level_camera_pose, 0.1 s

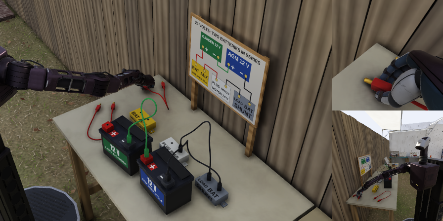R -110 1294 1695, -10 95 28, 77 -10 63, 17, tips 13 23 104, 20 53 105, 5 52 105, -8 34 55, -18 33 50. Base. Camera 2115, 0 65 76, 100 0 0
R472823674490595528577490563017t500500500i500500500m500500500r500500500l500500500 B500500500

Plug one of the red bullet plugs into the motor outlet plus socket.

R472823674490595528577490563009t500504500i500495500m500495500l500500499
